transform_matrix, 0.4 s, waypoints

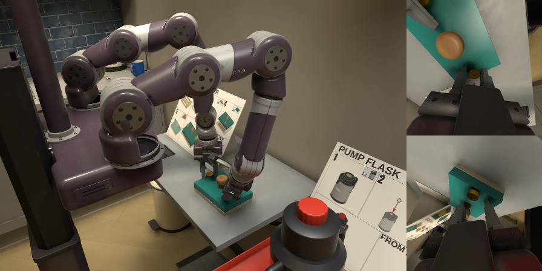R 354 -135 67, 12 58 -80, -76 -47 -45, 44. L 365 -7 52, 1 0 -100, -80 59 -1, 33. Base. Camera -107 -775 673, 45 76 -46, 85 -53 -5
right matrix: 0.643 -0.756 0.121 0.354 -0.663 -0.470 0.583 -0.135 -0.384 -0.455 -0.804 0.067; gripper: 0.044
left matrix: -0.594 -0.804 0.012 0.365 -0.804 0.594 0.000 -0.007 -0.007 -0.010 -1.000 0.052; gripper: 0.033
base: 0.000 0.000 0.000

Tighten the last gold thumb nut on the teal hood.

right matrix: 0.633 -0.762 0.133 0.355 -0.675 -0.460 0.577 -0.135 -0.379 -0.455 -0.806 0.065
left matrix: 0.288 -0.958 0.012 0.365 -0.958 -0.288 0.005 -0.007 -0.001 -0.013 -1.000 0.052
